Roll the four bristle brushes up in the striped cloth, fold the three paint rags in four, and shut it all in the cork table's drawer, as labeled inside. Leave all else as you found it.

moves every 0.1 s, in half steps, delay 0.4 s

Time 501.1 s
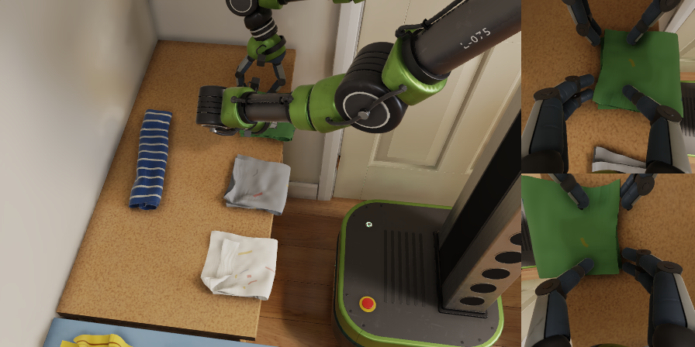C555 R491725468476592469403480514040t500471646i512528647m488528647e568642472 L487726446493577563597521486040t500529645i512472647m488472646e540634379

R482464503503500522500 L482464503504500519500
R482454503503500522500 L482454503503500522500
R484444502503500522500 L484444502503500522500
R486436500502500520500 L486436500503500522500
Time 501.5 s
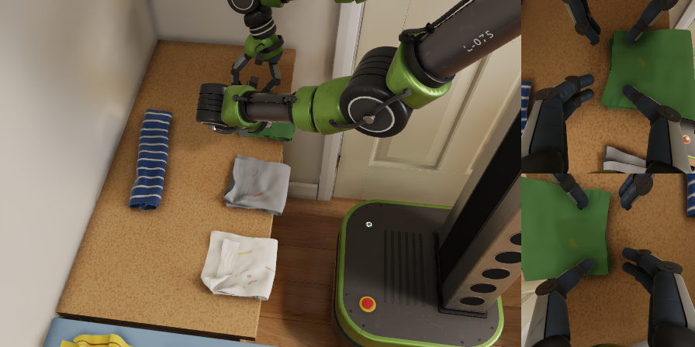C555 R487723468468590470405470514040t500471646i512528647m488528647e571643472 L484723446486575564594530486040t500529645i512472647m488472646e544636378

R490430500502500520500 L488430501502500520500
R493432500503500518500 L493432500503500518500
R497450500502500513500 L496448501502498513500
R499470498
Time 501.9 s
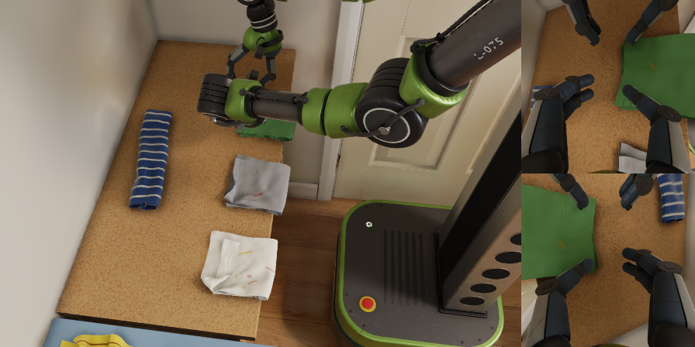C555 R484717469458586471409460513040t500471646i512528647m488528647e575644471 L481717447478572565591540487040t500529645i512472647m488472646e548638375

hold
R500496500
hold
hold
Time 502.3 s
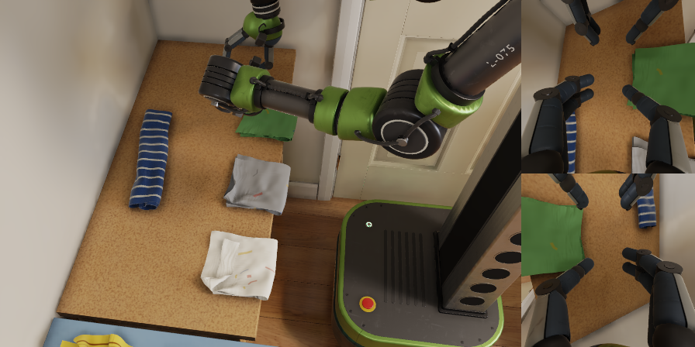C555 R483707469450582473414451512040t500471646i512528647m488528647e580645470 L479707447471569566586549487040t500529645i512472647m488472646e554641373

B496502500
B486507500
B472514500
B459520500
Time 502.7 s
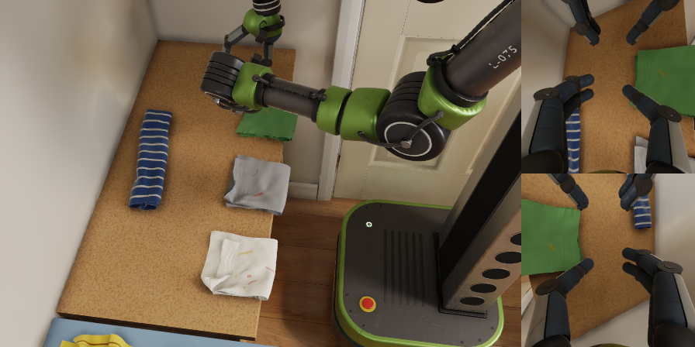C555 R482705469449581473414450512040t500471646i512528647m488528647e581645470 L478706447469568566586550488040t500529645i512472647m488472646e555641372

B452523500
B453523500
B459520500
B471514500
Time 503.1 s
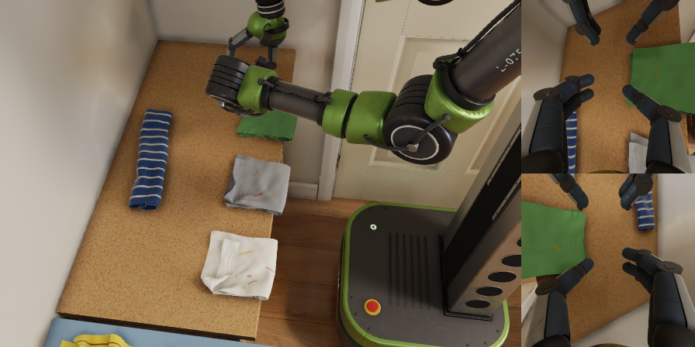C555 R486706467449582472414451512040t500471646i512528647m488528647e586645466 L483706445470569566586549488040t500529645i512472647m488472646e561642369

B486507500
hold
hold
hold
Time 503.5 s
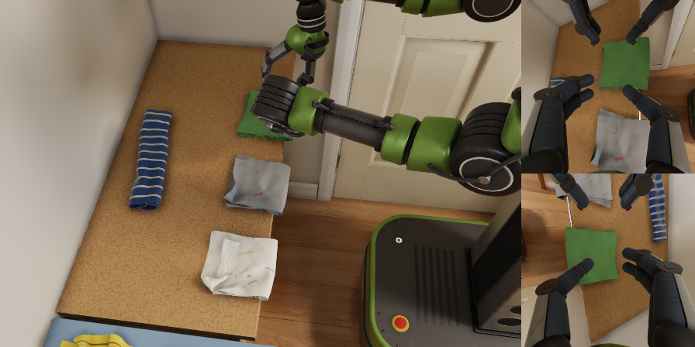C555 R507704453448581473415450512040t500471646i512528647m488528647e604645454 L504705430469568567585551488040t500529645i512472647m488472646e579641356

hold
hold
L508494494
hold
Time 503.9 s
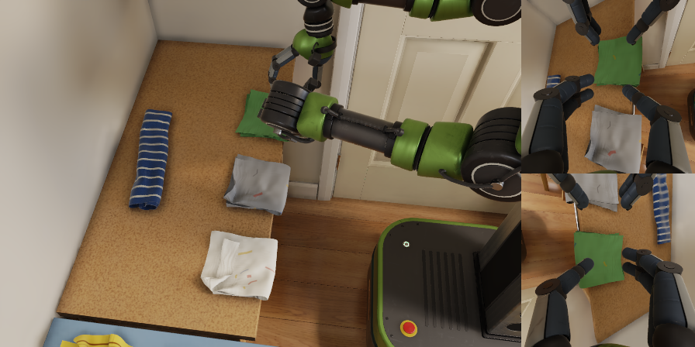C555 R509706451449581473414450512040t500471646i512528647m488528647e607645452 L505706429469568566586550488040t500529645i512472647m488472646e582641354

hold
hold
hold
hold
